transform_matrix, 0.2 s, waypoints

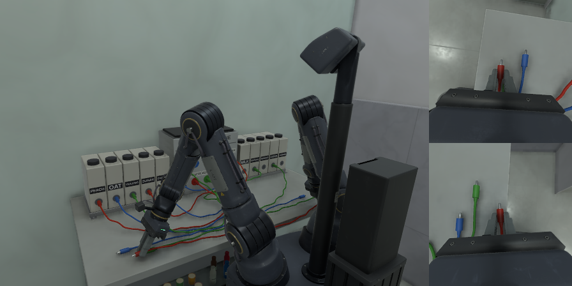R 270 -399 24, 7 -49 -87, -99 -14 0, 14. L 319 444 30, -2 50 -86, 100 5 0, 14. Base. Camera -468 657 632, 82 -50 -27, -52 -86 3
right matrix: 0.119 -0.991 0.068 0.270 -0.859 -0.137 -0.494 -0.399 0.499 0.001 -0.867 0.024; gripper: 0.014
left matrix: -0.041 0.999 -0.025 0.319 0.864 0.048 0.501 0.444 0.502 -0.001 -0.865 0.030; gripper: 0.014
base: 0.000 0.000 0.000

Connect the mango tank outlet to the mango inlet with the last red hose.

right matrix: 0.119 -0.990 0.070 0.288 -0.860 -0.138 -0.492 -0.399 0.497 -0.002 -0.868 0.077; gripper: 0.000
left matrix: -0.034 0.999 -0.020 0.330 0.866 0.040 0.498 0.426 0.498 -0.001 -0.867 0.120; gripper: 0.000
